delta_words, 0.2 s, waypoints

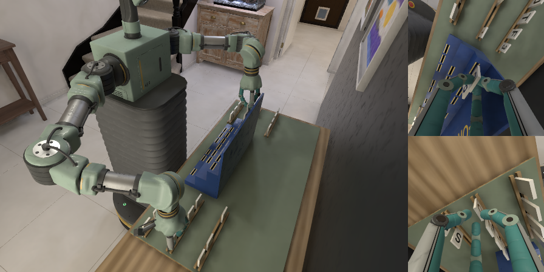R -63 716 326, 5 100 -2, -3 3 100, 20, tips 0 -18 147, 15 9 146, -15 9 147. L 234 588 873, 12 99 -6, 85 -7 52, 2, tips 0 9 145, 11 -6 146, -6 -1 145. Base. Camera 804, 3 67 74, 100 -4 0

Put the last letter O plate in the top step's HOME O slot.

R down 1 open 1t500500500i500500500m499500500 L left 1 tipaway 0 close 2t500491495i483510489m514503492 B500500500
